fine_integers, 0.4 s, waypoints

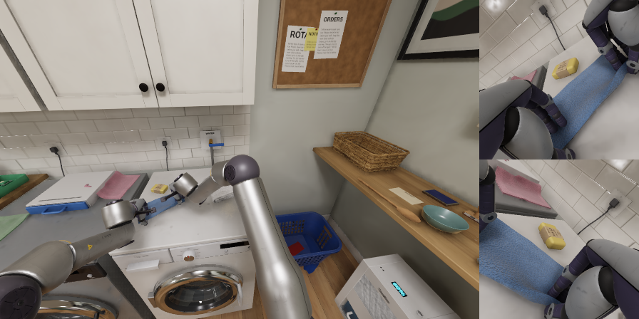R 690 -265 22, 16 -2 -99, 98 -14 17, 8, tips 16 32 138, 23 55 138, 5 59 139, -12 55 134. L 687 -104 21, 15 -6 -99, -93 34 -16, 32, tips 16 -27 137, 25 -76 138, 6 -76 138, -14 -77 134. Camera 34 -63 619, 61 -61 -51, -70 -71 0
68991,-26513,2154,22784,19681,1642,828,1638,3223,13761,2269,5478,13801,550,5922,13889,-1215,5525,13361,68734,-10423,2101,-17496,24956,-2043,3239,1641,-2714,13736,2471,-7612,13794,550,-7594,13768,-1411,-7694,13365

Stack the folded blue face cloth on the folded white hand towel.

69200,-26513,3100,22849,19734,1640,0,2029,6982,12326,2160,3581,12970,550,4962,13347,-1242,5333,13359,68822,-10465,1775,-17484,24944,-2037,3319,1724,-2681,13764,2519,-7672,13821,550,-7565,13767,-1373,-7701,13360
